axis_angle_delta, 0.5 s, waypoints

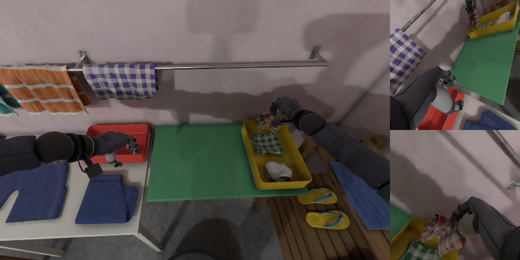R 671 -336 993, 46 3 -89, 89 5 46, 0, tips 15 43 122, 21 58 125, 4 57 125, -12 52 122, -27 53 110. L 438 228 1013, 7 -5 -100, -80 60 -9, 44, tips 15 -17 124, 21 -76 125, 4 -76 125, -13 -76 121, -28 -78 109. Base. Head 0 50. Camera 127 0 1527, 64 0 -77, 0 -100 0

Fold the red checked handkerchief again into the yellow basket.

right position: 2.0 0.1 -0.5; rotation: 0.01 -0.99 -0.12 3.8; thumb: 0.2 1.2 -0.5; index: 0.0 -1.0 -0.4; middle: 0.0 -0.6 -0.3; ring: 0.0 0.1 0.0; little: 0.0 0.0 0.0
left position: 0.0 0.0 0.0; gripper: 4.4; thumb: 0.0 0.0 0.0; index: 0.0 0.0 0.0; middle: 0.0 0.0 0.0; ring: 0.0 0.0 0.0
base: 0.0 0.0 0.0
head: 0.1 0.0
